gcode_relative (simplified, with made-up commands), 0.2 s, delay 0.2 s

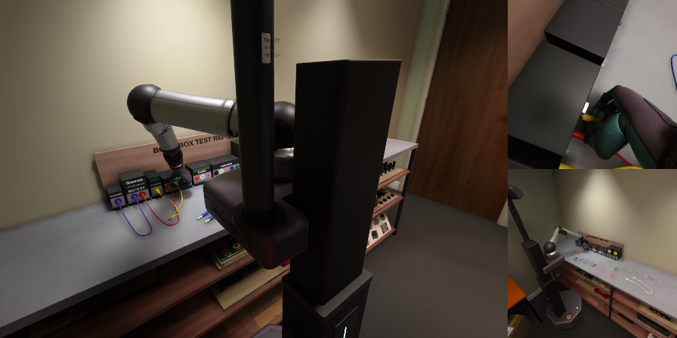R 678 98 30, 28 44 -85, -3 -88 -47, 0, tips 18 35 105, 19 56 107, 7 45 62, -10 44 55, -22 42 50. Base. Camera -328 346 515, 76 -52 -38, -58 -82 -3

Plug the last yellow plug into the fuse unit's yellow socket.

G91 G1 X4.3 Y0.6 Z0.5 A0.2 B0.6 C-1.2 S0.0
M100 (thumb) 0.4 5.2 -4.1
M100 (index) 1.0 -5.0 -4.1
